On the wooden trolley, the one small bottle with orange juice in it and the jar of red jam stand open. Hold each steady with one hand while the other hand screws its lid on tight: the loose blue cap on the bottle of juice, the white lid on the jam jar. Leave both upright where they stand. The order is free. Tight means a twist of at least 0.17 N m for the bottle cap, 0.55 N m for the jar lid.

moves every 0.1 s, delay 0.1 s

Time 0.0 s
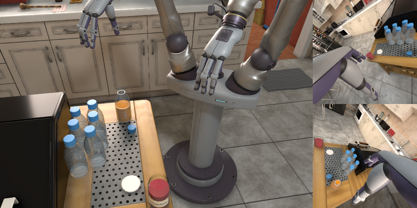C539 R453578442500600500441500419105t516488636i528615637m505616638r482616634 L537592399499600500559500581106t517512636i528385637m506384638r482384634

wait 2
Rr501490502
Rr504459498
Rr506431479
Rr505430459
Rr503456463
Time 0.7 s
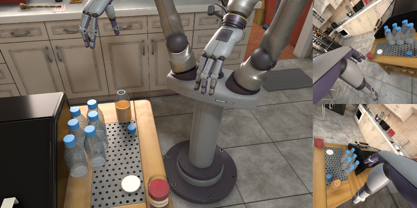C539 R453578442500600500441500419105t516488636i528615637m505616638r486577633 L538592399499600500559500581106t517512636i528385637m506384638r482384634

Rr501481472
Rr500494486
Rr500497492 Li500501500r500501500
R501502496500499500500t500506501i499494501m500494500 L501503496501499502500t500494501i499506501m500506500r501506500
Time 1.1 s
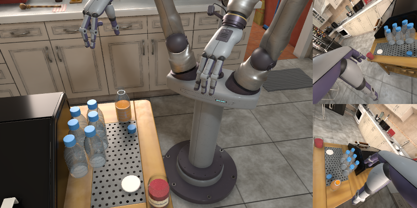C539 R453578442500600500441500419105t516488636i528615637m506616638r489532592 L538592399499600500559500581106t517512636i528385637m506384638r482384634

R503504490500498500500t500511501i499489501m500488500 L502507489502497504500t500490501i499507501m500511500r501511500
R506509480500495500500t500512501i499488500m500488500 L504512481503495507500t500492501i499506501r500505500
R508513472500493500500t500512500i499490500m500488500 L505517474503493511500t500495500i500505500m500505500r500505500
R509517466500492500500t500501500i500502500m500499500 L505521469504491513500t499500500i500499500m500499500
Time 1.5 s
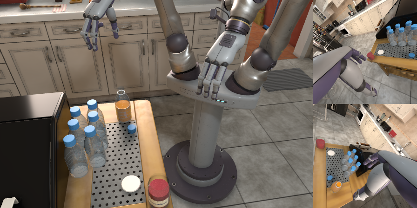C539 R454580438500600499444500417091t517497637i527605638m506606638r489531588 L538595394493600503556501583094t517504637i528392638m505394638r483392634

R510520464500492500500t500511501i500496501m500494500r500499498 L504523468505491514500t500491501i500504501m500502500r500503500
R510521463500492500500t500503500i500498500m500497500r500499500 L503524468505491514500t500499500i500501500m500501500
R510522464500491500500i500498500m500495500r500500501 L502524469505491515500t500494501i500504500m500502500
R510523464499491500500t500500499i500499499r500501501 L500524470505492515500t500486501i500508501m500505500
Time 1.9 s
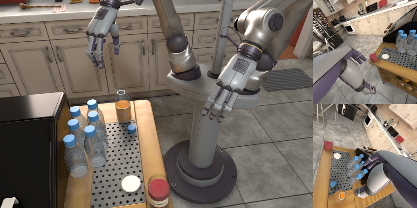C539 R458588422500600500454500411076t517507638i527600639m505599638r489530587 L539605381473596508544505590086t517498638i527395639m505395638r483395634

R510524464499492500500i500498500 L499524471505492515500t500503499i500500499m500499500
R510524465500492500500 L498524472505493515500t500506499m500499500
R510526465500492500500t500504500i500499500m500498500 L497525472505493516500
R510526466499492500500t500499500i500498500m500499500 L495524474505493516500
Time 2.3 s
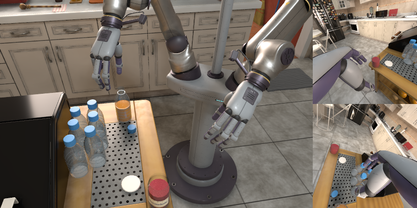C539 R463598406500600500467500406075t517507637i527598638m505597638r489531588 L538615368451586511532506595084t516497637i527397638m505396638r483395634

R510527466499492500500t500499500 L495525475505494516500
R509527467500492500500m500501500 L494525476505495516500
R509528468500492500500 L492525478505495516500
R509529468500492500500 L490525480505495516500
